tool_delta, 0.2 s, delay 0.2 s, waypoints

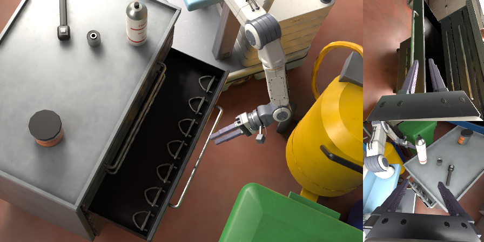R -194 1464 1191, 37 67 -64, -92 17 -35, 80. L 246 1892 607, -83 48 -29, -54 -82 18, 28. Camera 1999, 6 94 33, 100 -7 0

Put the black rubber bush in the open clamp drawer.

R500500500 L523609493512507499500
